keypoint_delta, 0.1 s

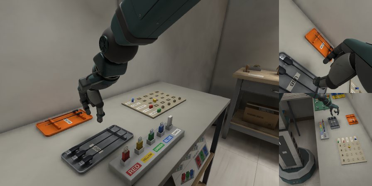R -125 224 411, 5 100 9, -76 -2 65, 26, tips 15 18 125, 15 74 126, 6 43 74. Base. Camera 328, 2 35 94, 100 -5 0

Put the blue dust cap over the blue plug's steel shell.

R456500534493500509509501493t500509500i500494500m500501500 B500500500
